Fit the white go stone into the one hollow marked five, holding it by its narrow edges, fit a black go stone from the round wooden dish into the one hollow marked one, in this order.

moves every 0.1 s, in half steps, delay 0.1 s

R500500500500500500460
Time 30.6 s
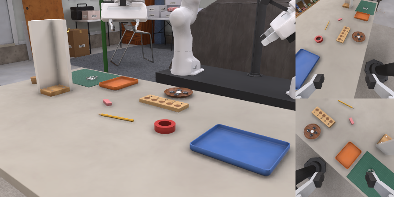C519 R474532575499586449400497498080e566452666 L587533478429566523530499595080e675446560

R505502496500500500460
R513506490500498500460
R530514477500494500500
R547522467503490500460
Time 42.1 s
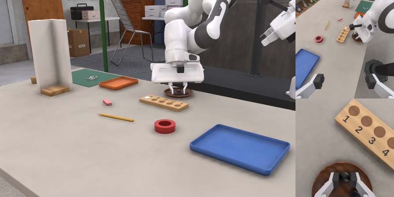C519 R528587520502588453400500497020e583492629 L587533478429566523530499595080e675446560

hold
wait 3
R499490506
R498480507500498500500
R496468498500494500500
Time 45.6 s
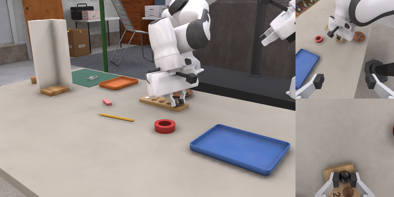C519 R525586486522593471420500440021e549522614 L587533478429566523530499595080e675446560

hold
hold
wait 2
R497492502
R495480506
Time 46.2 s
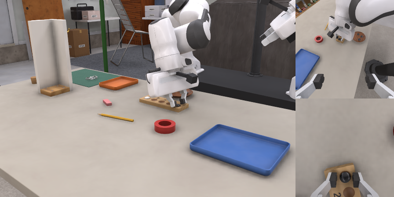C519 R525586486522593471420500440029e549522614 L587533478429566523530499595080e675446560

R493460510
R489446516501500502540
R483430520501500502540e523450508
R484424522501500502540
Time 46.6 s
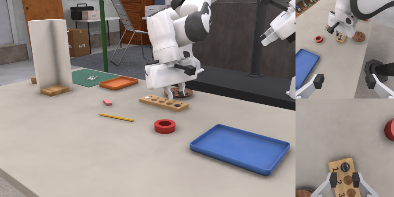C519 R523578488522593471420500440029e552514615 L587533478429566523530499595080e675446560

R486430521502500503540
R488444517504500502534
R491462512
R495476506
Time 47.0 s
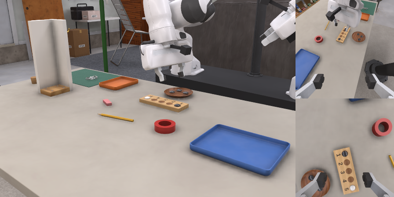C519 R520563493521594472420500440069e555504617 L587533478429566523530499595080e675446560

hold
R500498500
hold
hold
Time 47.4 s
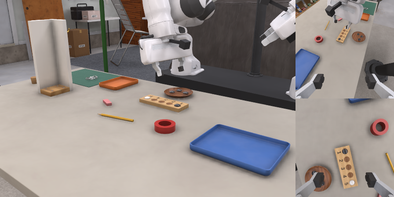C519 R519560493521594473420500440080e555502617 L587533478429566523530499595080e675446560

hold
hold
hold
hold
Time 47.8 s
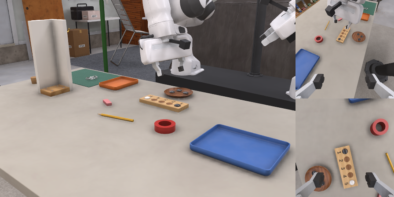C519 R519560493521594473420500440080e555502617 L587533478429566523530499595080e675446560

hold
hold
hold
hold
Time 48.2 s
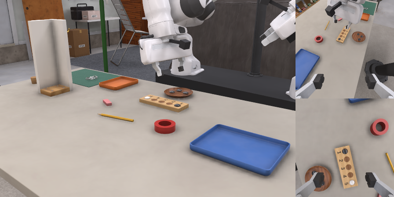C519 R519560493521594473420500440080e555502617 L587533478429566523530499595080e675446560

done
